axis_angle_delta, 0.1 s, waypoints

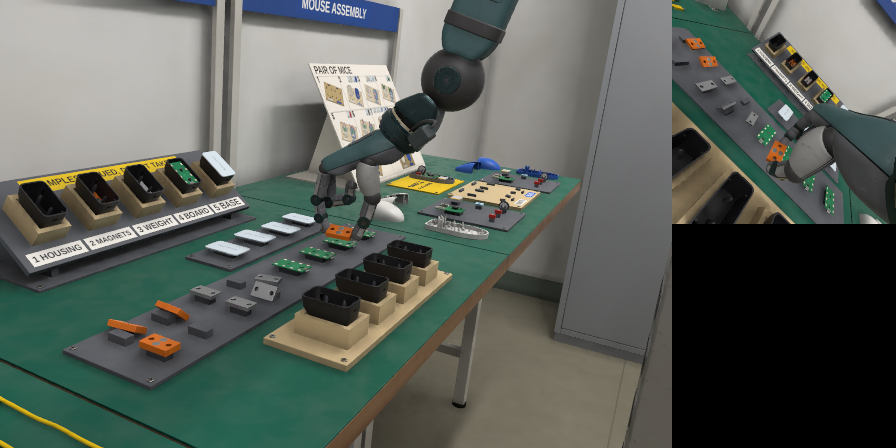R 146 -526 77, 1 -3 -100, 12 -99 3, 17, tips 15 26 125, 15 70 125, 6 45 64. Base. Camera 864 -168 310, -86 -44 -28, -47 88 8

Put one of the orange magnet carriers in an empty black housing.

position: 5.5 2.0 -0.1; rotation: 0.02 -0.95 -0.30 6.6; gripper: 0.1; thumb: 0.1 0.6 -0.2; index: 0.0 -0.7 -0.1; middle: 0.0 0.0 0.0
base: -0.1 0.0 0.0
